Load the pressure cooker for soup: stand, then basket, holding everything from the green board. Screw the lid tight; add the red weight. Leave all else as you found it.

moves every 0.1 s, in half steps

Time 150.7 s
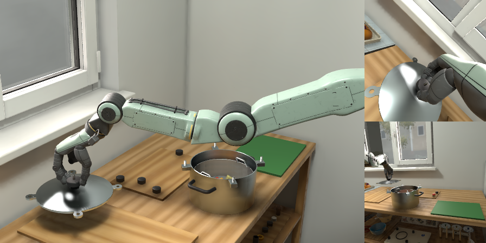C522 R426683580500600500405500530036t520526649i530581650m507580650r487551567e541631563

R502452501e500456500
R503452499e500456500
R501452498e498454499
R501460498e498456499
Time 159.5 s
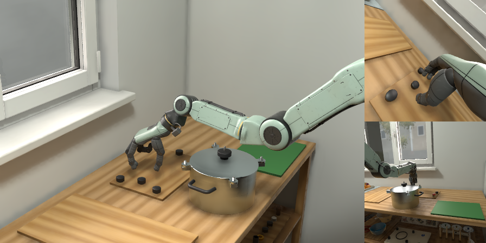C522 R475705644495600501402495517058t519518649i531594650m508595650r487549580e577648592

R481546484t500505500i500495500m500495500
R485550486
R493542492t500505500i500495500m500495500
R499530497t500504500i500495500m500495500
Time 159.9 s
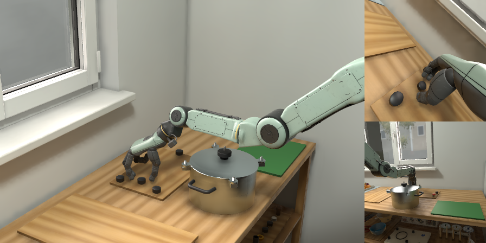C522 R472715642495600501402495517049t519522649i531589650m508590650r487549580e574646591

R502512501t500504500i500495500m500495500
R502502501t500504500i500495500m500495500
R500502500t500504500i500495500m500495500
Rt500504500i500495500m500495500
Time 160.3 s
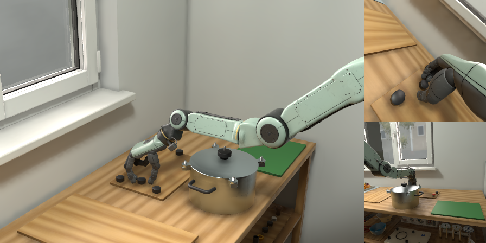C522 R472716642495600501402495517038t519527649i531583650m508584650r487549580e574646591

Rt500504500i500495500m500495500
Rt500504500i500495500m500495500
Rt500505500i500494500m500495500
Rt500505500i500494500m500495500
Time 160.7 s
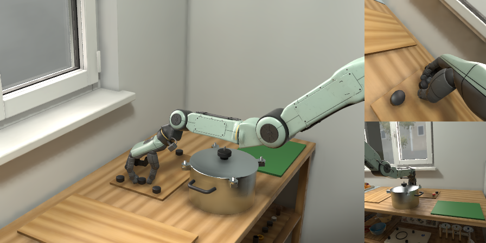C522 R472716642495600501402495517027t520531649i531577650m508577650r487549580e574646591

Rt500505500i500494500m500495500
Rt500501500i500499500m500499500
Rt500505499i499498499m500499499r500500499
Rt501510497i499496498m500497498r500500496
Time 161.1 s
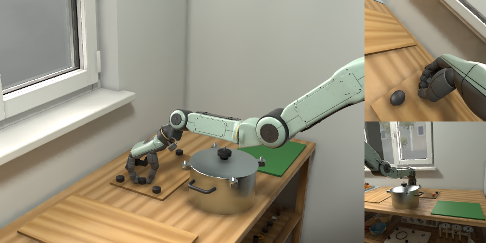C522 R472716642495600501402495517024t519532649i531575651m508576650r487549580e574646591

R500500500t501512497i499495498m500496498
Rr500500496
Ri499493498m499495498r500500497
R500494500r500500497
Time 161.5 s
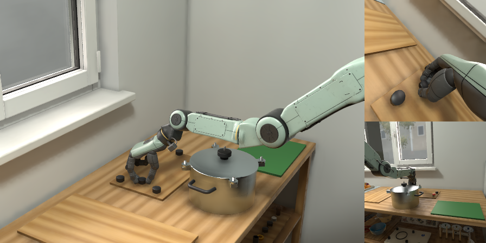C522 R472716642495600501402495517022t520534649i531574650m508575649r487549575e574646591

R500474500500498500500r500500497
R504448497500496500500r500501497
R510422494500494500500
R517406488500490500500m500496499r500501497
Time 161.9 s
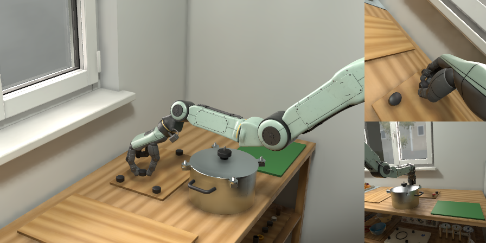C522 R473706641495600501401495515022t520534649i531574650m508575649r487550571e576648590

R529402483498488499500
R540410473498488499500
R551418465498486499500r500501498
R565428457498482499500
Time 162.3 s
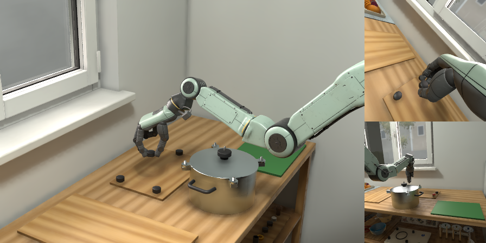C522 R481686636494600501400494505022t520534649i531574650m508575650r487550568e581653588

R577436449498480499500
R591450441499480497500
R599462433497478496500
R603472429496478498500
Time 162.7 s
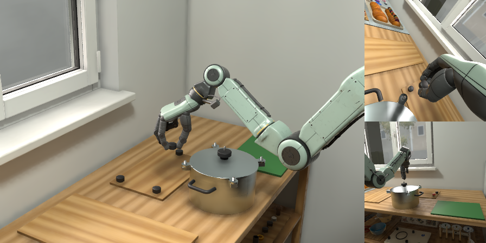C522 R500674623494600500401494490022t520534649i531574650m508575650r487551567e591661583

R606482428496478498500
R609490427497478496500
R609494427497480496500
R609502427497480496500
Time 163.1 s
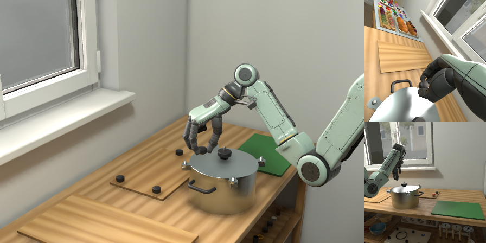C522 R524671607494600499403494475022t520534649i531574650m508575650r487551567e605669574

R605510430497482496500
R588522441499486497500
R566532455499490497500
R539538472496494498500
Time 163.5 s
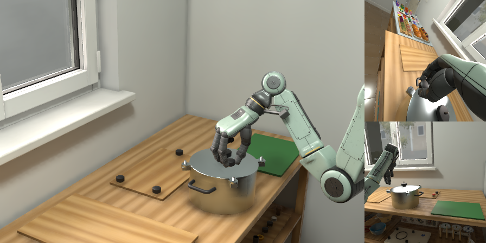C522 R544675594494600499406494465022t520534649i531574650m508575650r487551567e620674563

R515534488496496498500
R504522497
hold
hold
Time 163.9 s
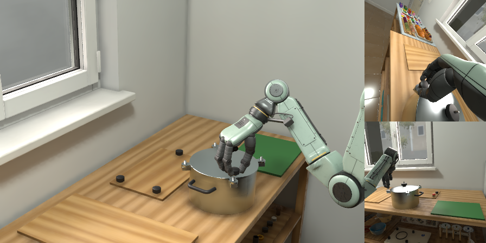C522 R546680593495600498407494464022t520534649i531574650m508575650r487551567e623675560

hold
R500502500
R500506500
R500508500
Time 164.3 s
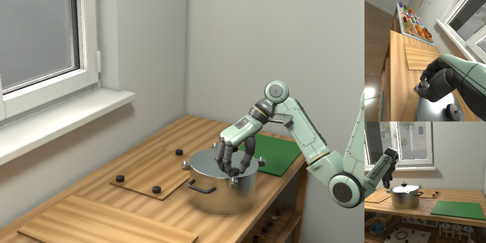C522 R546681593495600498407495464022t520534649i531574650m508575650r487551567e623675559

R500510500
R500510500t500511498
R500510500
R500510500
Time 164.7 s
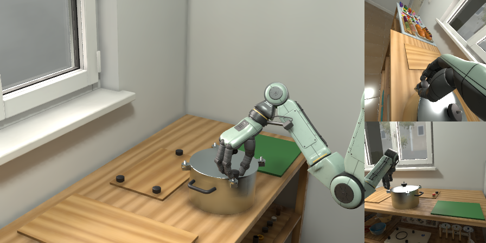C522 R546682593495600498407494464021t519534649i531574650m508574649r487551567e624675559

R500514500
R500500500
hold
hold
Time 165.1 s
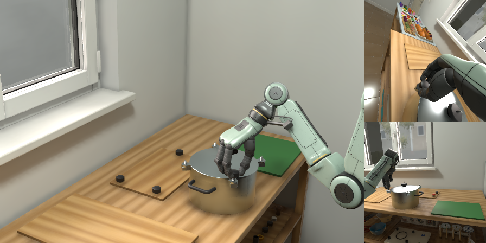C522 R546682593495600498407495464021t519534649i531574650m508574649r487551567e624675559

R500500500
hold
hold
R496502500
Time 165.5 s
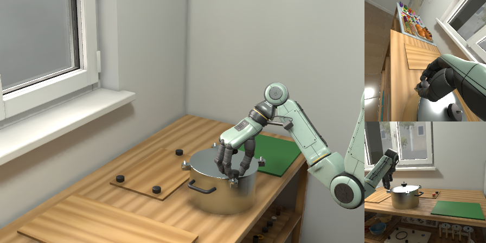C522 R545682593495600498407495464021t519534649i531574650m508574649r487551567e624675559

R496502500
R498502499502500501500
hold
R501500498
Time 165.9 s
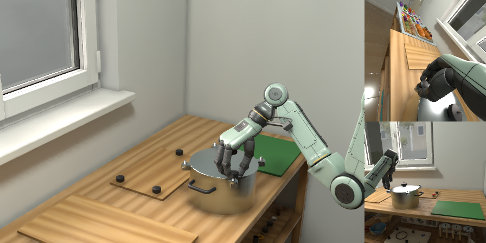C522 R545683592495600498407494464021t519534649i531574650m508574650r487551567e624675558

R503500499
hold
R504500502
R503500504
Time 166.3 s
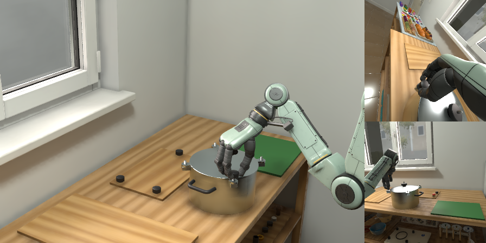C522 R546683592495600498407494464021t519534649i531574650m508575650r487551567e624675558

R500500504
R498500504
R498500504
R497500501
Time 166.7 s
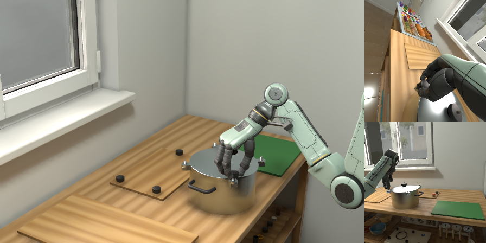C522 R545683593495600498407494464021t519534649i531574650m508575650r487551567e624675558

R496500500
R498500499
R502502501
hold
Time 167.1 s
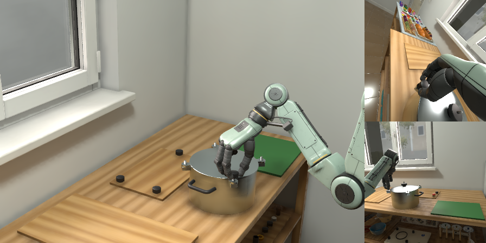C522 R545683593495600498407494464021t519534649i531574650m508575650r487551567e624675558

R500500500
hold
hold
hold
R500502500
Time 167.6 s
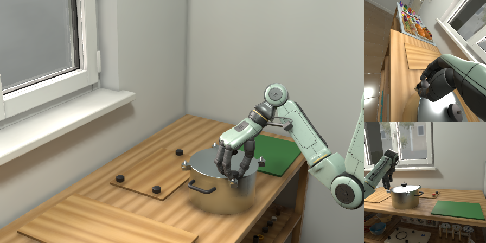C522 R545683592495600498407494464021t519534649i531574650m508575650r487551567e624675558

R500506500
R500508500
R500506500
hold
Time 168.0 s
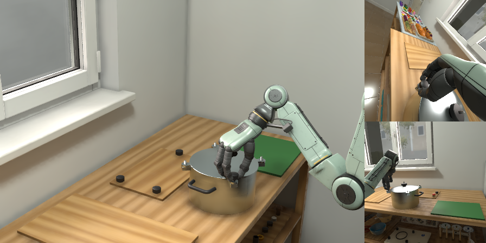C522 R545684592495600498407495464021t519535649i531574650m508575650r487551567e625675557

R501500503
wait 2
R499500502500512500500
R500500500500528500500
R500500500500548500500
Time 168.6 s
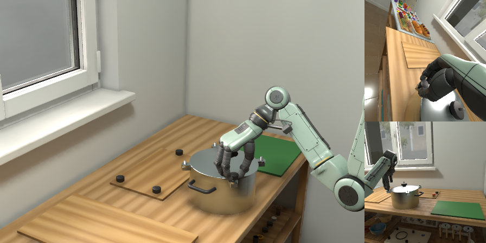C522 R545684592495600499404495473021t519535649i531575650m508575650r487551567e627676555

R500500500500564500500
R500500500502572501500t502510497i498492498
R502500501502572501500
R502500501499568502500
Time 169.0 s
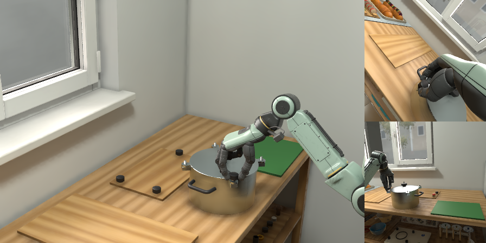C522 R545684592496600501403496525021t519535648i531575650m508575650r487551567e636676547

R502500501496566504500
R502500501493566505500
R504500502492566507500
R504498502493568510500
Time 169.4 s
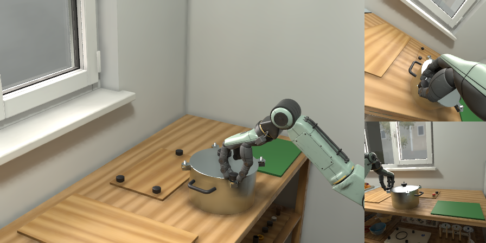C522 R545684592492600499428495569021t520535648i531575651m508575650r487551567e641676545

R504498500493568510500
R504498500493568510500
R503498499495570509500
R504498497498572508500
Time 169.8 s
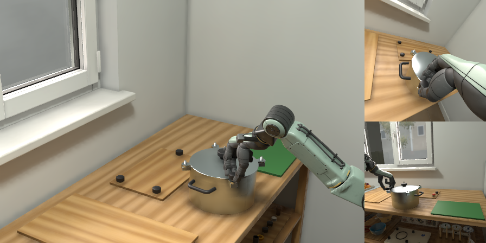C522 R545684592484599501473495596021t520535648i531575651m508575650r487551567e638676548

R502498496498572508500
R502498496499562506500
R501498498501534503500
hold
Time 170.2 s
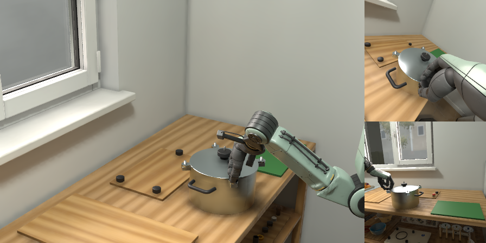C522 R545684592481598509516494599021t520535648i531575651m508575649r487551567e629676549

hold
R501498498498496499500t500508498i499493498
R501498498498492499500t500503499i500497499m500499499
R501498498500488500500t500499500i499500500m500501500
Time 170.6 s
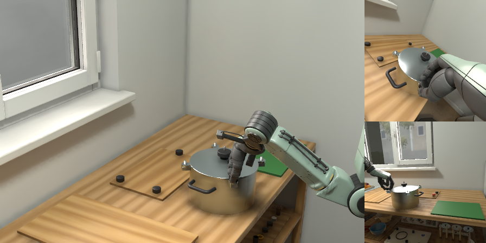C522 R545684592481598508514495599021t520535648i531575651m508575649r487551567e629676549

R501498498500484500500i500501500
R501498498499464497500t500499500m500501500
R500498500501444494500t500499500i500500499m500501500
R499498502502436492500t500497500i499501499m500502500
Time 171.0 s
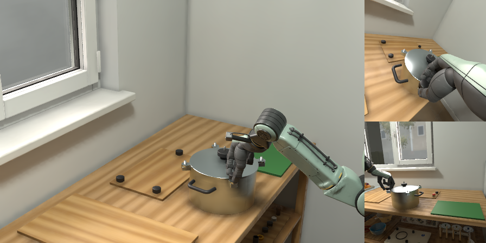C522 R546684592483598503487495599025t520534648i531578651m507577649r487551567e635676548

R499498502502432492500t500496500i499503499m500504500
R497500501505432491500t500498500m500505500
R497500501506434492500i500502500
R500500500508434493500i500502500m500501500r500498504
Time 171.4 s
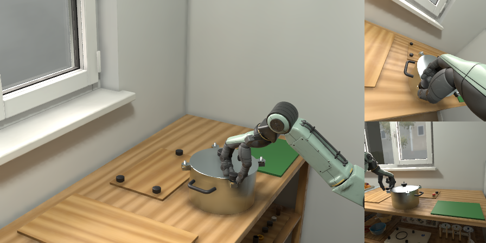C522 R545684592490600499439495579032t520531648i530581650m507582649r487551567e640676546

R500500500511434492500r500497507
R500500500511434492500i501500500m501500500r500498509
R500500500513434493500r500499507
R500502500513434496500r500500505
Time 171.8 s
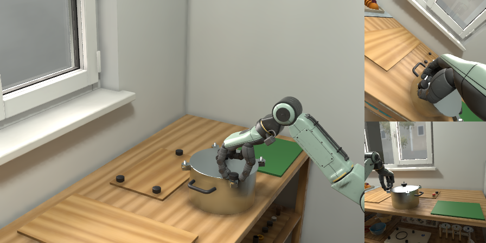C522 R546684592496600504408495539032t520531648i531582650m508582649r487548576e639676545

R501502498513432496500r500500503
R501500498513430497500
R502498501512430499500
R502500501511432501500
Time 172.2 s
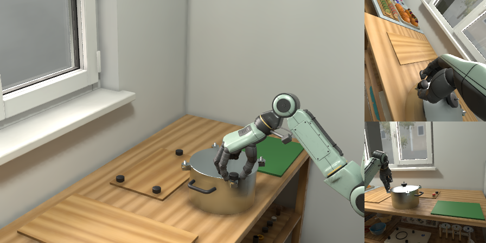C522 R546684592493599511401495486032t520531648i531582650m508582649r487548579e633676549

R502500501510430503500
R502500501507430504500
R504500502505432503500
R504502502504452502500
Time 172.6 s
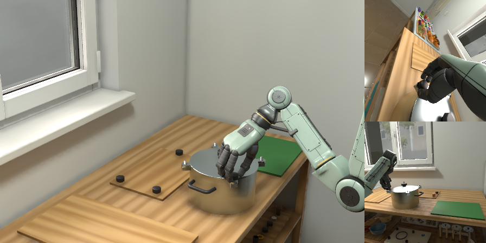C522 R546684592483598512422494438032t520531648i531582650m508582649r487548579e626675557

R502502501501480498500
R500500500
hold
Ri500498500
